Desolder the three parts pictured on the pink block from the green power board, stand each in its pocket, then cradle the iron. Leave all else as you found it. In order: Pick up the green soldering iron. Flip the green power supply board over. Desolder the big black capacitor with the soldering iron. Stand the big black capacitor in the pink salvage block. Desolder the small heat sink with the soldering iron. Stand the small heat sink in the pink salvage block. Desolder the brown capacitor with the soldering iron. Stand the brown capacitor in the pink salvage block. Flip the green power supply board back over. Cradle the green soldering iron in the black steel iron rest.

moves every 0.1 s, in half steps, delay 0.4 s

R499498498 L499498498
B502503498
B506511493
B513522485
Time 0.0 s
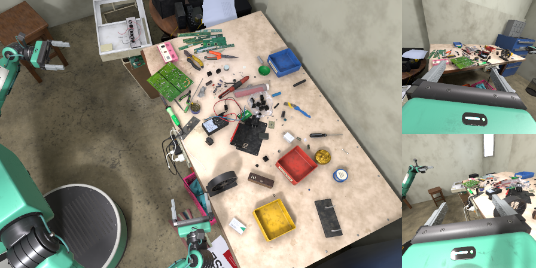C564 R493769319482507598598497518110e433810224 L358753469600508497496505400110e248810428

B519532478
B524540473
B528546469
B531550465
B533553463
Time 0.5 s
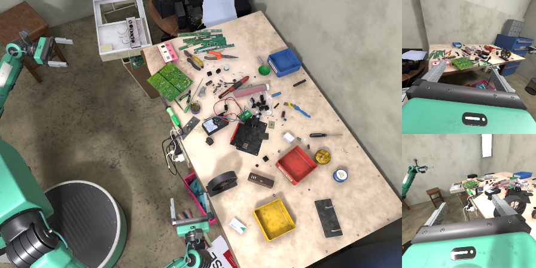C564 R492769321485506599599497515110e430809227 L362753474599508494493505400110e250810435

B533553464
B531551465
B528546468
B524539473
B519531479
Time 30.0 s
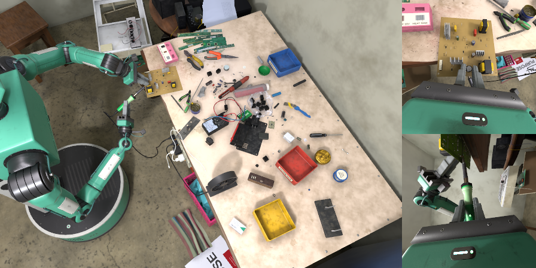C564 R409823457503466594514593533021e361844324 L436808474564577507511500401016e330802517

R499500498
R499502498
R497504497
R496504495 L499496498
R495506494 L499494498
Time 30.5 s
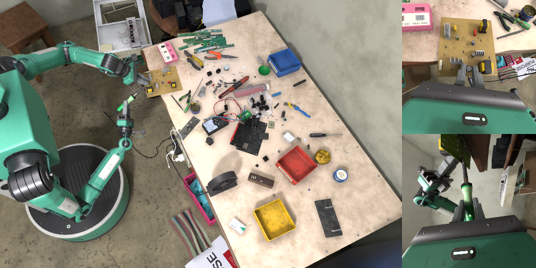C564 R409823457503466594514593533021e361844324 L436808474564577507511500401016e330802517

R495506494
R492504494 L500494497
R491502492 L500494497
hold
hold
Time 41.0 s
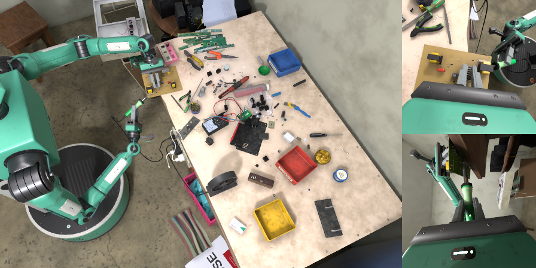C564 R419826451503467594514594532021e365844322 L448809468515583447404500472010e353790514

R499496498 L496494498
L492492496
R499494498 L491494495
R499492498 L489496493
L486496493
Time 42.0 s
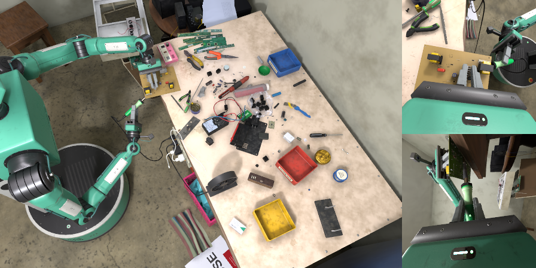C564 R419825451503467594514594532021e366844322 L446808467515583447404499472010e351791515

R497494497
R496492495
R497492497503500500500
R499492498
hold
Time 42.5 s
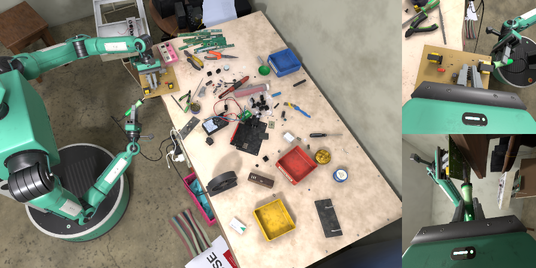C564 R419824451503467594514594532021e366844321 L445808466515583447404499472010e351791516

hold
R499496498
hold
hold
hold
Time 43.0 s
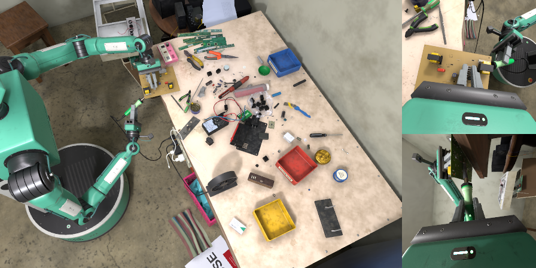C564 R419823451503466594514593533021e366844321 L445808466515583447404499472010e351791516

hold
hold
hold
hold
hold
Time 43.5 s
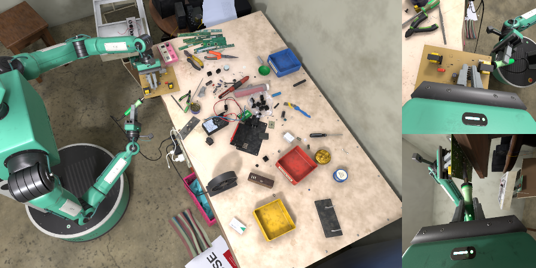C564 R419823451503466594514593533021e366844321 L445808466515583447404499472010e351791516

hold
hold
hold
R500496500
hold
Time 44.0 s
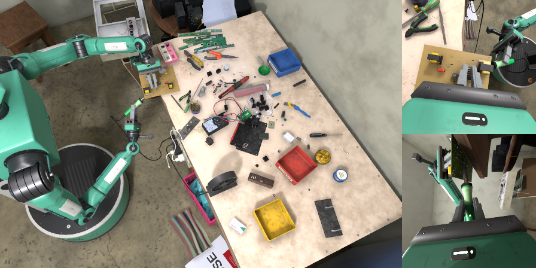C564 R419823451503466594514593533021e366844321 L445808466515583447404499472010e351791516

hold
hold
hold
hold
hold
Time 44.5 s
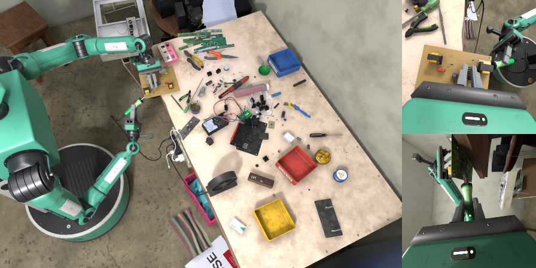C564 R419823451503466594514593533021e366844322 L445808466515583447404499472010e351791516

hold
hold
hold
hold
R499496498
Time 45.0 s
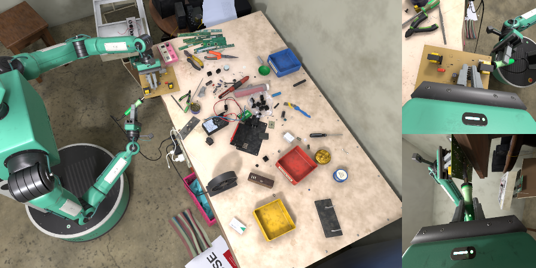C564 R419823451503466594514593533021e366844321 L445808466515583447404499472010e351791516

R500496500
R500496500
hold
hold
hold
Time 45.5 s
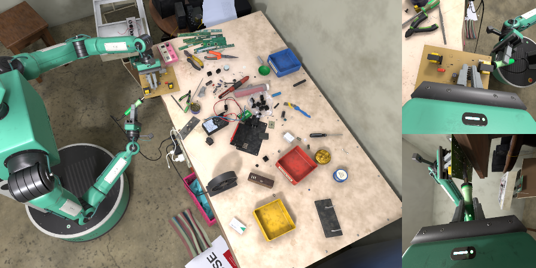C564 R419823451503466594514593533021e366844322 L445808466515583447404499472010e351791516

hold
hold
hold
hold
hold
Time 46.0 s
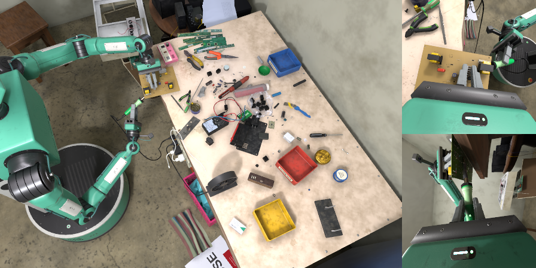C564 R419823451503466594514593533021e366844322 L445808466515583447404499472010e351791516

hold
hold
hold
hold
hold
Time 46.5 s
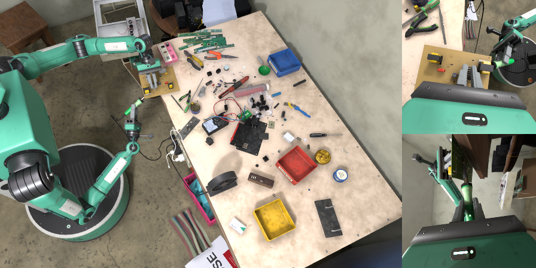C564 R419823451503466594514593533021e366844322 L445808466515583447404499472010e351791516

hold
hold
hold
hold
hold
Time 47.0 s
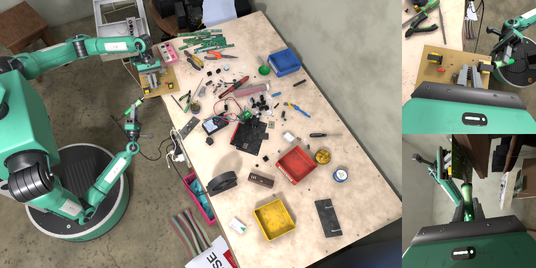C564 R419823451503466594514593533021e366844322 L445808466515583447404499472010e351791516

hold
hold
hold
hold
hold
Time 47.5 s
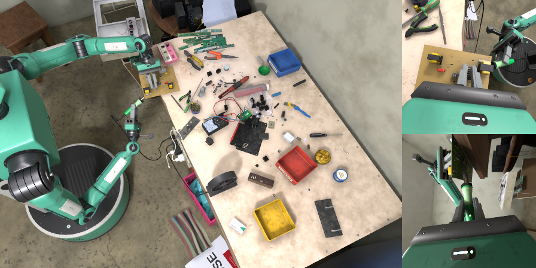C564 R419823451503466594514593533021e366844322 L445808466515583447404499472010e351791516

hold
hold
hold
hold
hold
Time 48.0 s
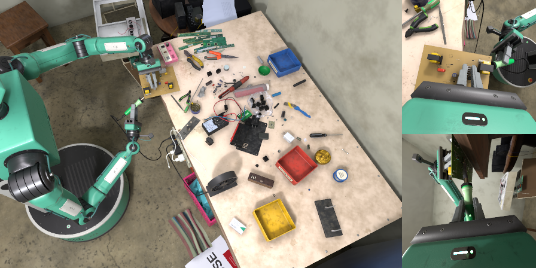C564 R419823451503466594514593533021e366844322 L445808466515583447404499472010e351791516

hold
hold
hold
hold
hold
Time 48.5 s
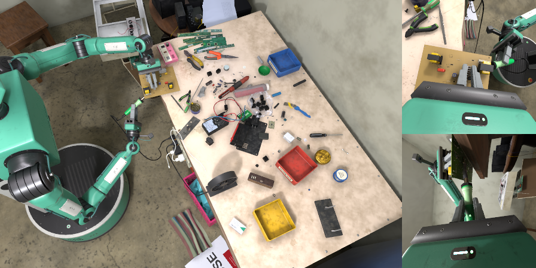C564 R419823451503466594514593533021e366844322 L445808466515583447404499472010e351791516

hold
hold
hold
hold
hold
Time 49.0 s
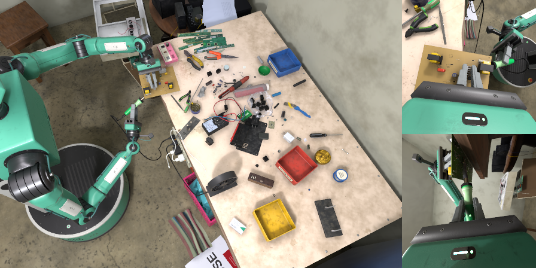C564 R419823451503466594514593533021e366844322 L445808466515583447404499472010e351791516

hold
hold
hold
hold
hold
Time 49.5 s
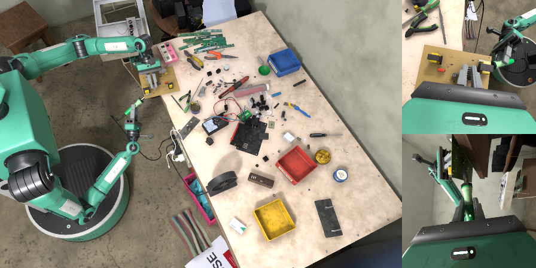C564 R419823451503466594514593533021e366844322 L445808466515583447404499472010e351791516

hold
hold
hold
hold
hold
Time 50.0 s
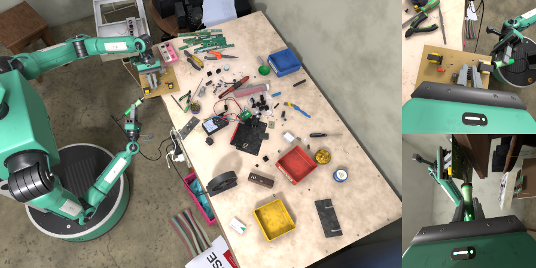C564 R419823451503466594514593533021e366844322 L445808466515583447404499472010e351791516

hold
hold
hold
hold
hold
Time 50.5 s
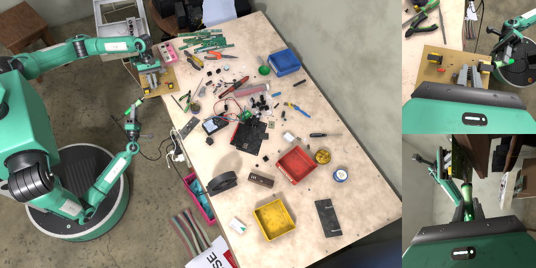C564 R419823451503466594514593533021e366844322 L445808466515583447404499472010e351791516

hold
hold
hold
hold
hold
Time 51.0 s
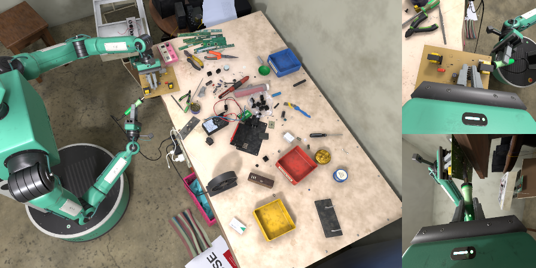C564 R419823451503466594514593533021e366844322 L445808466515583447404499472010e351791516

hold
hold
hold
hold
hold
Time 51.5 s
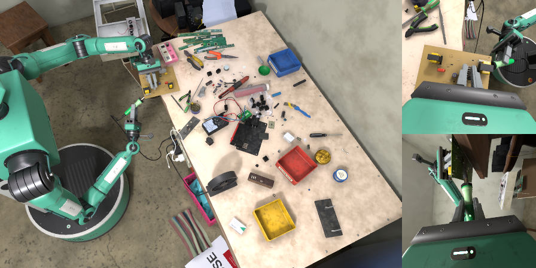C564 R419823451503466594514593533021e366844322 L445808466515583447404499472010e351791516

hold
hold
hold
hold
hold
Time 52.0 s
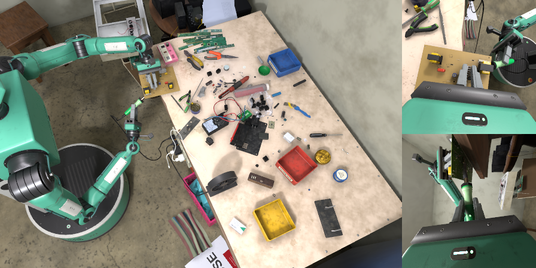C564 R419823451503466594514593533021e366844322 L445808466515583447404499472010e351791516

hold
hold
hold
hold
hold
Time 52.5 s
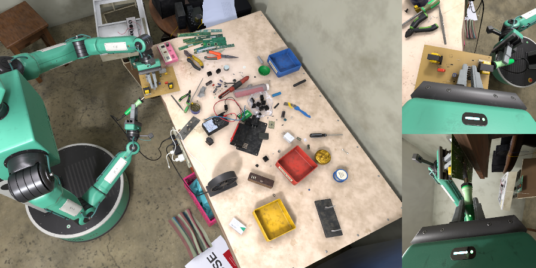C564 R419823451503466594514593533021e366844322 L445808466515583447404499472010e351791516

hold
hold
hold
hold
hold
